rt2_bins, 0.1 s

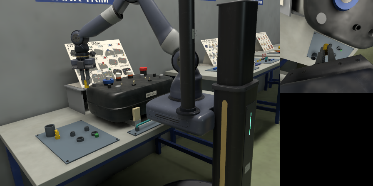R 481 273 226, 1 0 -100, -76 -65 -1, 11. Base. Camera -521 791 447, 73 -64 -26, -67 -74 -7

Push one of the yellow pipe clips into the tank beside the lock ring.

0 124 118 136 128 128 142 255 128 128 128
